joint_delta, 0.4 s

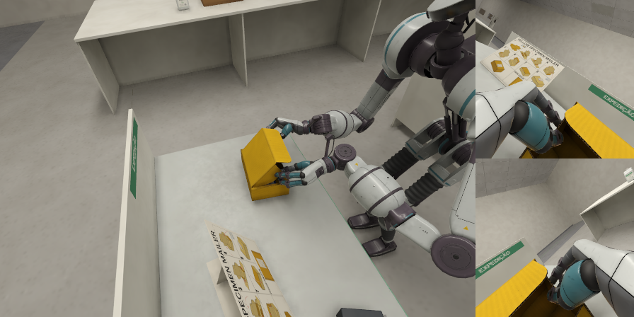R joints 29 16 -24 127 -36 -58 115, 703 -117 127, 84 42 -33, 49 -85 16, 4, tips 21 45 154, 30 74 156, 6 65 154. L joints 60 41 -64 127 -32 -84 150, 701 98 127, 85 -41 -33, -48 -86 -17, 5, tips 22 -43 154, 31 -72 157, 6 -65 153. Torso joints 429. Base. Camera 913 740 904, -5 -70 -71, -98 15 -8

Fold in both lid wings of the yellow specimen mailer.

R474500505486465554535497t499511497i500488496m500498499 L482505492488462527527495t500489497i499515495m500500500 B500500500
